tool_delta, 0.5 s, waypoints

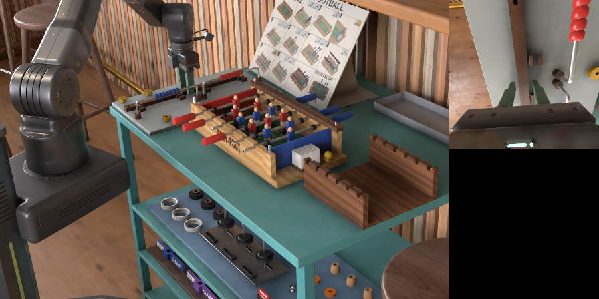R -173 867 2086, 0 100 0, 52 0 -85, 36. Base. Camera 897, -3 46 89, 100 7 0

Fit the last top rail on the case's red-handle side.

R499500504501500500464 B500500500
